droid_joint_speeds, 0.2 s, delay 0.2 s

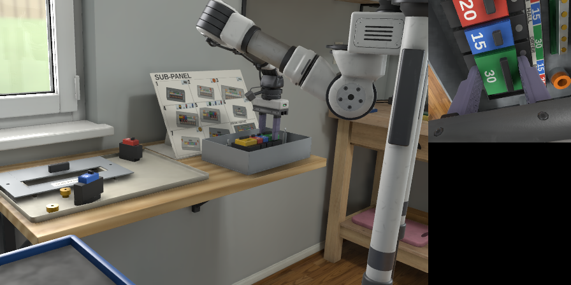R joints -11 116 102 118 72 68 -171, 538 -308 84, 0 0 -100, 95 -33 0, 43. Torso joints 639. Base. Camera 58 1035 407, 44 -87 -24, -89 -46 4

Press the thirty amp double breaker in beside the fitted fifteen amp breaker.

[-0.08, -0.09, -0.21, 0.02, 0.02, 0.20, -0.03, 0.70, 0.008, 0.000, 0.000, 0.00]
